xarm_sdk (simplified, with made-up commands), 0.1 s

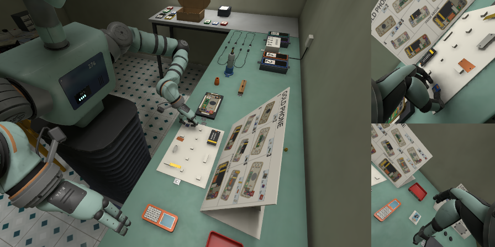R 437 -325 267, 0 0 -100, 100 0 0, 81, tips 13 -10 103, 18 89 104, 3 90 105. L 415 160 7, 0 0 -100, -100 0 0, 15, tips 14 -20 90, 14 -59 91, 5 -37 62. Base. Camera 627 -355 629, -27 62 -74, 93 38 -2
right.set_servo_cartesian([437.1, -325.1, 267.5, -179.9, -0.1, 89.9])
right.set_gripper_position(850)
right.move_thumb(12.6, -10.3, 103.3)
right.move_index(17.8, 89.0, 104.3)
right.move_middle(3.4, 89.6, 105.3)
left.set_servo_cartesian([415.3, 159.5, 6.8, -179.9, -0.1, -89.7])
left.set_gripper_position(159)
left.move_thumb(14.0, -20.2, 90.3)
left.move_index(14.1, -59.0, 91.4)
left.move_middle(5.3, -36.7, 62.3)
base.move(0.0, 0.0, 0.0)

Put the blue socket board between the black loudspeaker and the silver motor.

right.set_servo_cartesian([437.2, -324.9, 267.5, -179.9, -0.1, 89.9])
left.set_servo_cartesian([415.0, 159.4, 6.7, -180.0, -0.1, -89.7])
left.set_gripper_position(137)
left.move_thumb(14.0, -22.2, 90.3)
left.move_index(14.1, -56.0, 91.4)
left.move_middle(5.1, -37.0, 62.2)
base.move(0.0, 0.1, 0.0)
